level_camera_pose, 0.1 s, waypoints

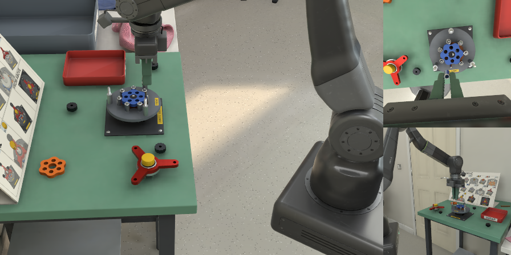R -81 734 1051, 0 100 0, -6 0 100, 11. Base. Camera 1705, 2 64 77, 100 -3 0
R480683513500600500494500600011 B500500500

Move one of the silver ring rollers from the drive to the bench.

R475682504500600500487500599008 B501500500
